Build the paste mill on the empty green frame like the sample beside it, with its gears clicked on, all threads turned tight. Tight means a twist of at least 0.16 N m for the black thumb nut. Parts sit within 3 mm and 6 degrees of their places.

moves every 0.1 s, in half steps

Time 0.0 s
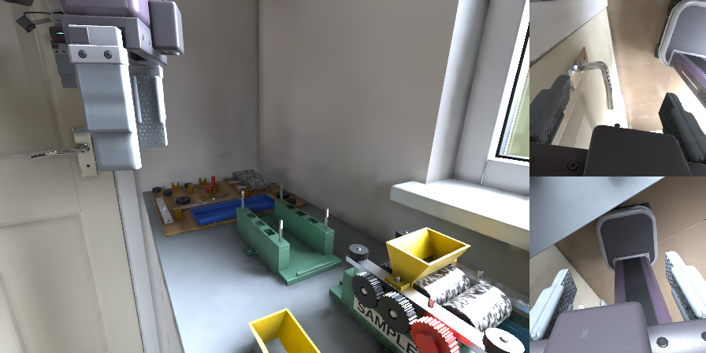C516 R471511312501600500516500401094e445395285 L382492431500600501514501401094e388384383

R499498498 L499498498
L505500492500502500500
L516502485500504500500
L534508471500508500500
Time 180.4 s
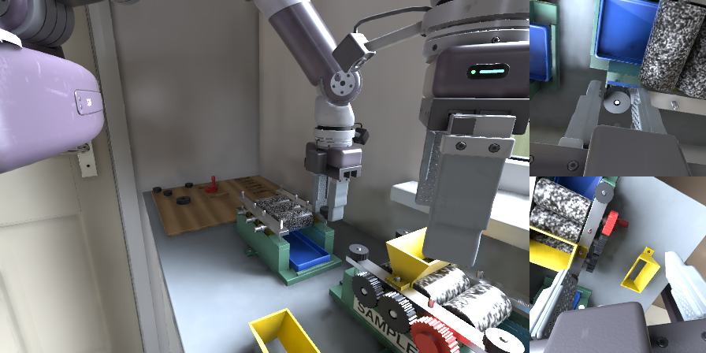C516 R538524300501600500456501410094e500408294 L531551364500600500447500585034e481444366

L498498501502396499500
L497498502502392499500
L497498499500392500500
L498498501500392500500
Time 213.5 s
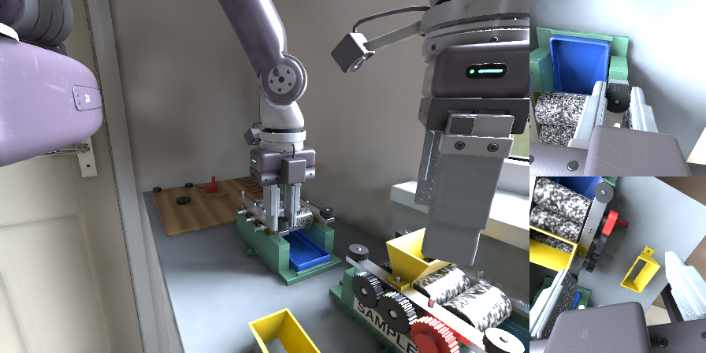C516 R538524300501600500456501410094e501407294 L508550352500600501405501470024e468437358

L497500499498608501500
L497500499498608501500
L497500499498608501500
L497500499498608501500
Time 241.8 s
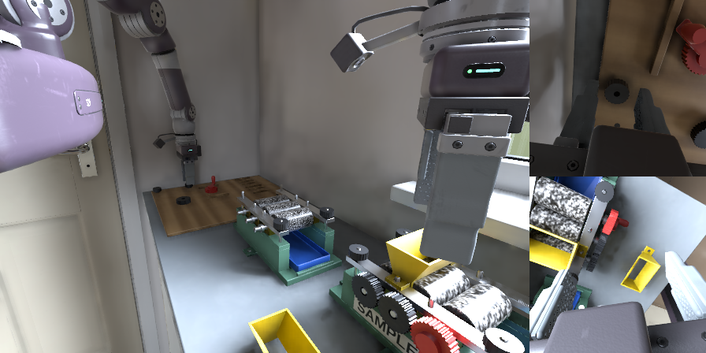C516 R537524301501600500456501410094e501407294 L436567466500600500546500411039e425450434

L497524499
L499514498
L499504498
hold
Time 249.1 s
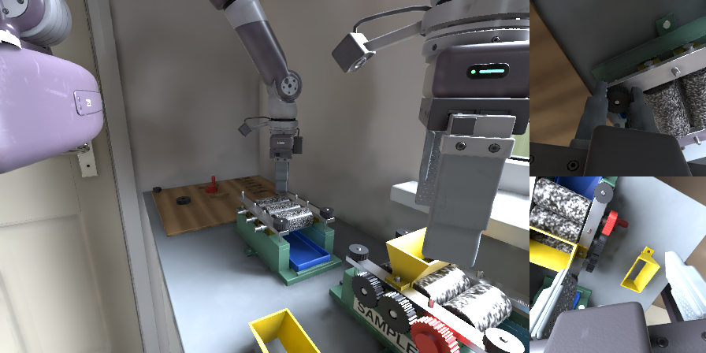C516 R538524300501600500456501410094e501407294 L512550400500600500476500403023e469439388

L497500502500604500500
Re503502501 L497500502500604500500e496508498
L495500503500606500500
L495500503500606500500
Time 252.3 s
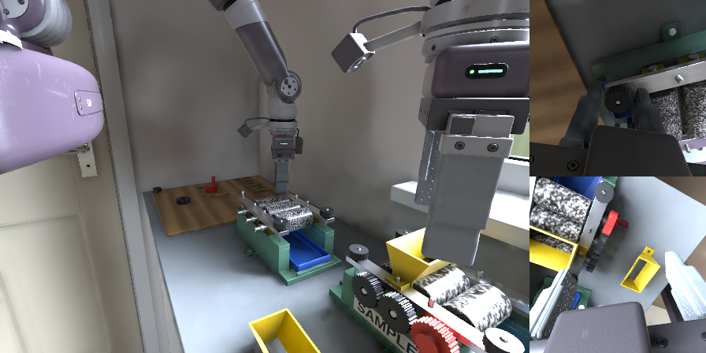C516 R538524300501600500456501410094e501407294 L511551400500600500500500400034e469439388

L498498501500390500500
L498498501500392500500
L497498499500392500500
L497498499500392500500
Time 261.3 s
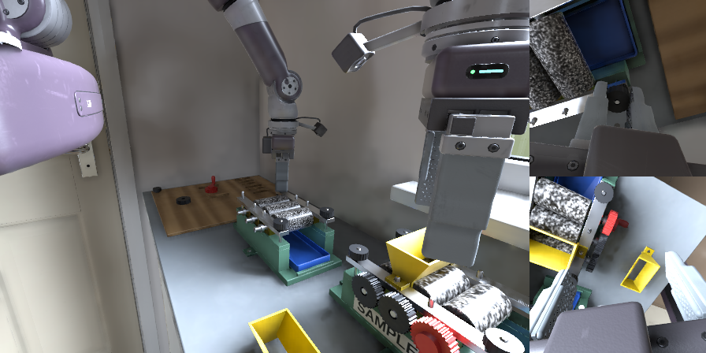C516 R538524300501600500456501410094e502407294 L511550400500600500505500600023e468440388

L497498502500506500500
L497498502500536500500
L497498502500568500500
L497498502500590500500
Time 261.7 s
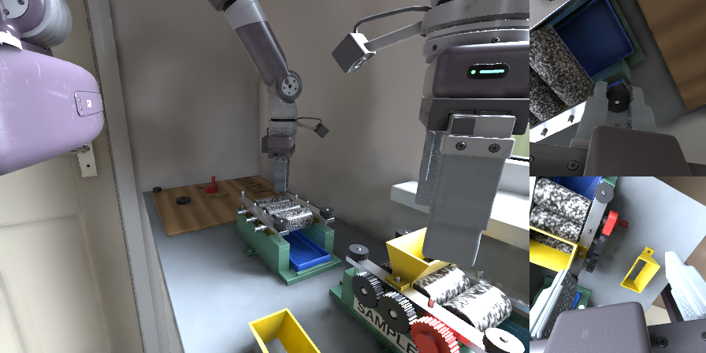C516 R538524300501600500456501410094e502407294 L511550400500600500531500595023e468440388

L497498502500604500500
L497498502500610500500
L497498502498610501500
L497498502498610501500
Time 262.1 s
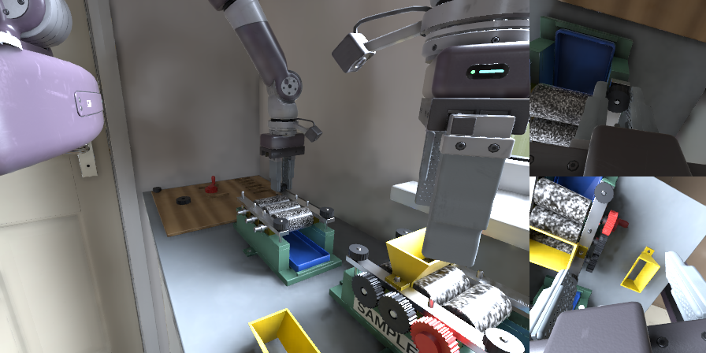C516 R538524300501600500456501410094e502407294 L511550400500600500590500543023e468440388

L497498502498610501500
L497498502498610501500
L497498502498610501500
L497498502498610501500
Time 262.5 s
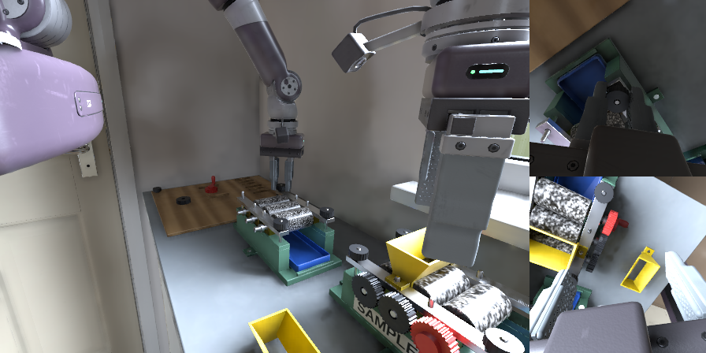C516 R538524300501600500456501410094e502407294 L511550400500600500593500463023e469439388

L497498502498610501500
L497498502498610501500
L497498502498610501500
L497498502500610500500
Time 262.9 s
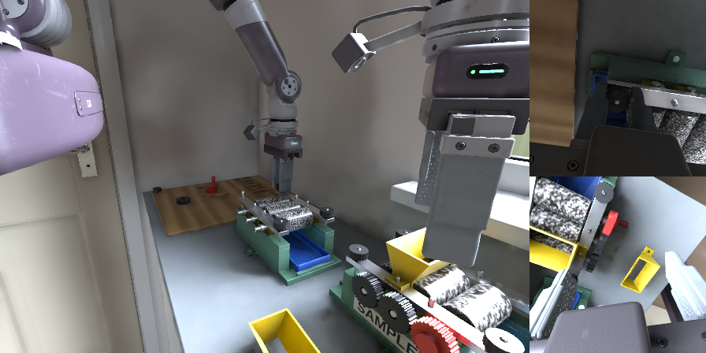C516 R538524300501600500456501410094e502407294 L512550400500600500545500411023e469440388

L497498502500610500500
L497498502500610500500
L497498502500612500500
L497498502498610501500
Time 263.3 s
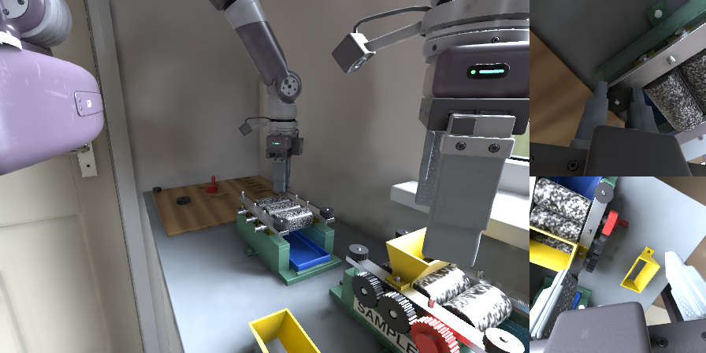C516 R538524300501600500456501410094e502407294 L512550400500600500455500411023e469439388

L497498502498610501500
Re503502501 L497498502500610500500e496506501
L497498502500610500500
L497498502498610501500
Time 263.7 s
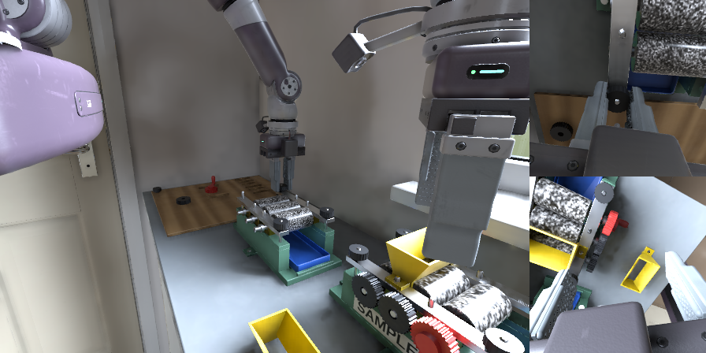C516 R538524300501600500456501410094e502407294 L511551400500600500404500473023e468440388

L497498502498610501500
L497498502500610500500
L497498502500608500500
L497496502500598500500
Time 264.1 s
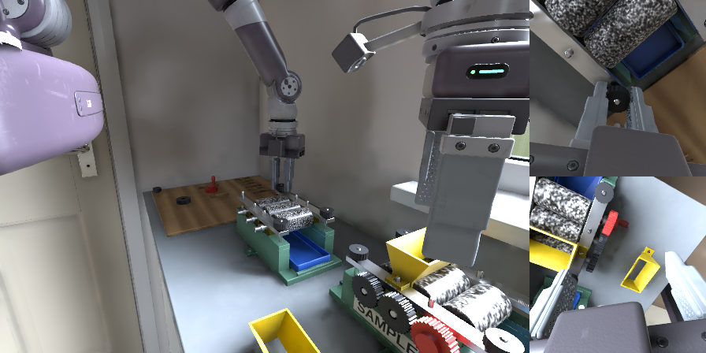C516 R538524300501600500456501410094e502407294 L511551400500600500415500552023e468440388

L497496502500584500511
L497496502500550500500
hold
hold
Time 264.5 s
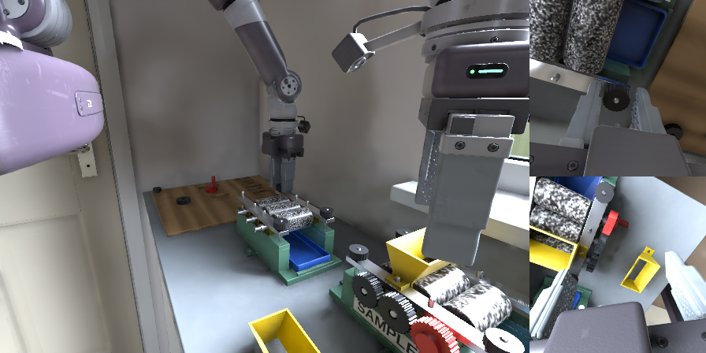C516 R538524300501600500456501410094e502407294 L511550401500600500441500581034e468439388

hold
hold
L498500501500466500500
L497500499500430500500
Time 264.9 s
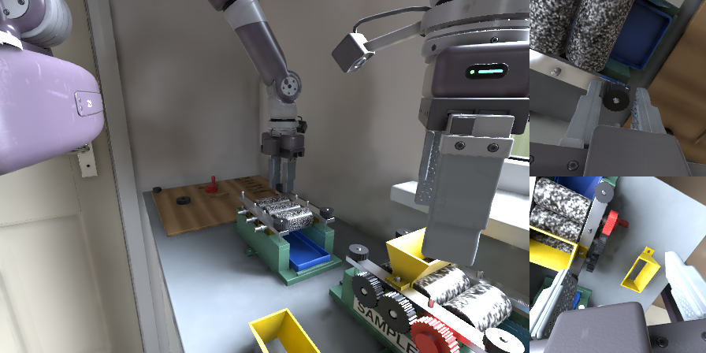C516 R538524300501600500456501410094e502407294 L511550401500600500428500569034e468440388

L497498499500408500500
L497498499500398500500
L497498499500394500500
L498498501500390500500
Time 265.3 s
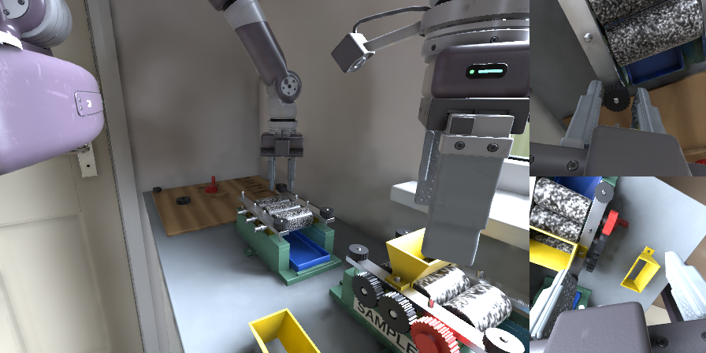C516 R538524300501600500456501410094e502407294 L511550400500600500400500509034e468440388

L498498501501392502500
L497498499501392502500
L497498499502390499500
L498498501502390499500
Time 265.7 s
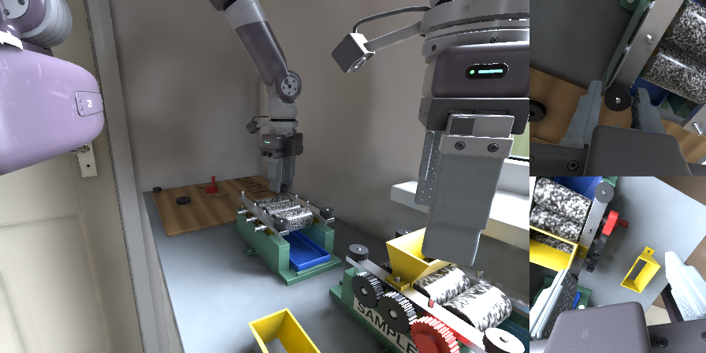C516 R538524300501600500456501410094e502407294 L511550401500600500434500425034e469439388

L497498499500392500500
L497498499500392500500
L498498501500392500500
L498498501500392500500
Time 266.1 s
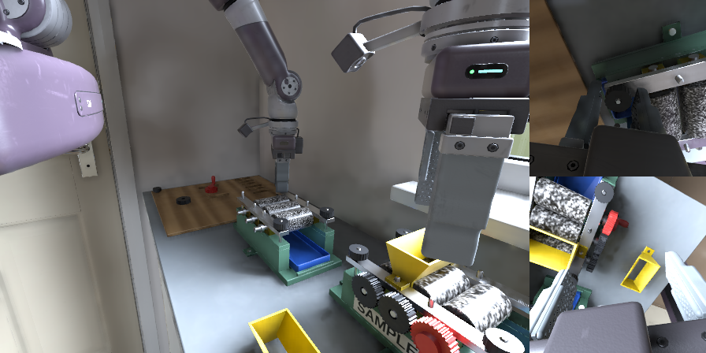C516 R538524300501600500456501410094e502407294 L511550401500600500500500400034e469439388

L497498499500392500500
L497498499500394500500
L497498499503392501500
L497500499503392501500
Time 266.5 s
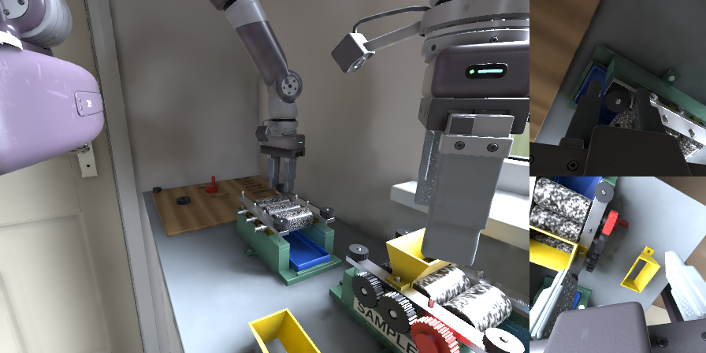C516 R538524300501600500456501410094e502407294 L511550400500600500580501441034e469439388

L497500499500392500500
Re503502501 L498498501499390498500e494506502
L498498501502392499500
L498498501502392499500
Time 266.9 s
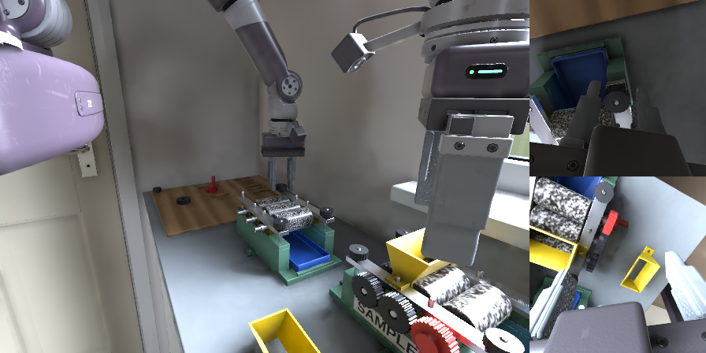C516 R537524300501600500456501410094e502407294 L511550401500600500598500519034e468440388

L497498499500392500500
L497498499500392500500
L497498499502392499500
L498498501502394499500
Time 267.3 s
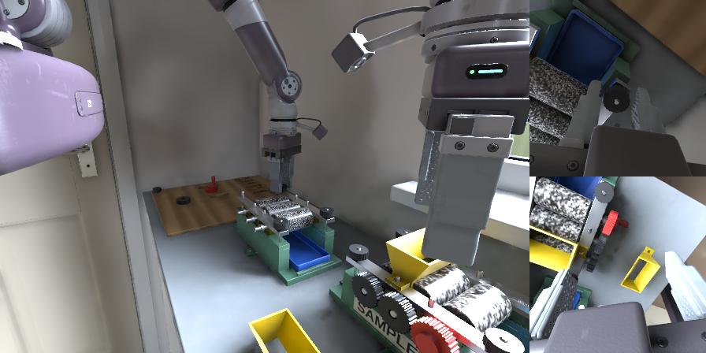C516 R538524300501600500456501410094e502407294 L511550400500600500553500585034e468440388

L497498499500402500500
L497498499500418500500
L498498501500452500500
hold
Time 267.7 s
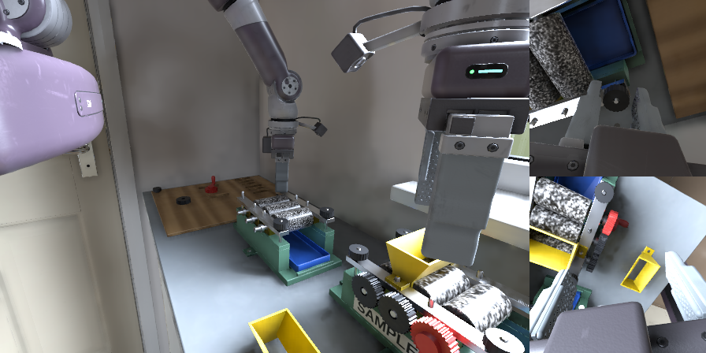C516 R538524300501600500456501410094e502407294 L512550401500600499506501600034e468440388

L497500499500498500500
L497500499502500499479
L497498499
hold
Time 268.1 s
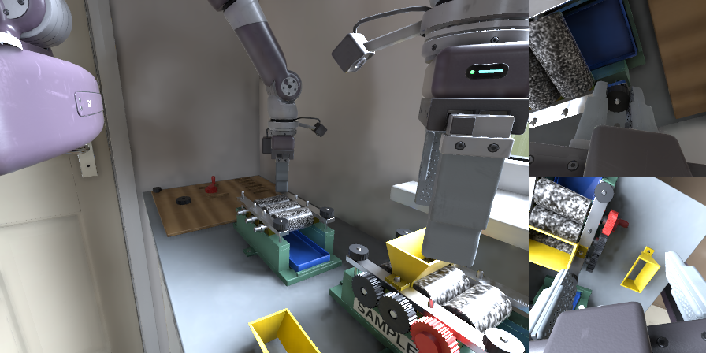C516 R538524300501600500456501410094e502407294 L512551400500600500506500600023e468440388

hold
L497498502500506500500
L497498502500532500500
L497498502500562500500
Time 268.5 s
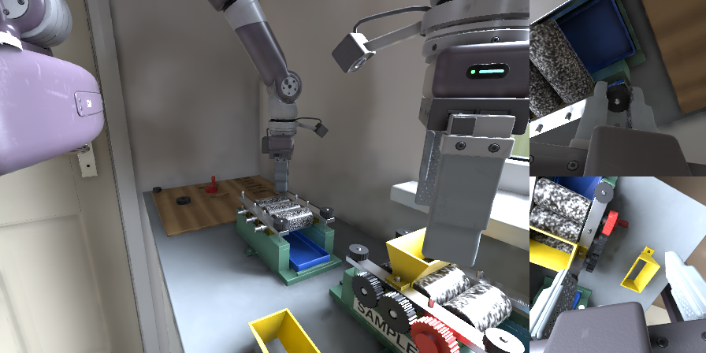C516 R538524300501600500456501410094e502407294 L512551400500600500516500599023e468440388

L497498502500584500500
L497496502498596501500
L497496502498600501500
L497496502500600500500
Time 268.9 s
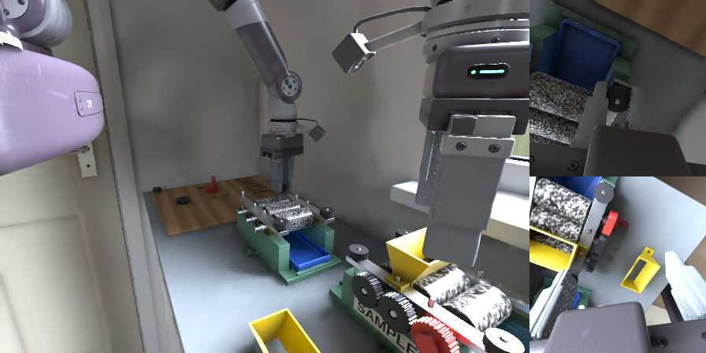C516 R538524300501600500456501410094e502407294 L511551400500600500581500559023e468440388

L497496502500602500500
L497496502498602501500
L497496502498600501500
L497496502498600501500
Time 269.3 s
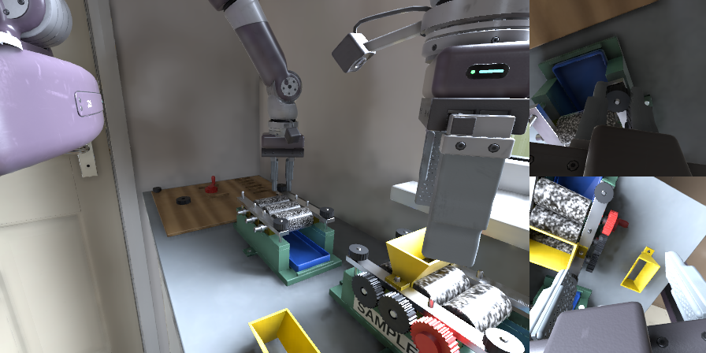C516 R538524300501600500456501410094e502407294 L511551400500600500599500486023e469440388

L497496502498602501500
L497496502498602501500
L497496502500602500500
L497496502500602500500
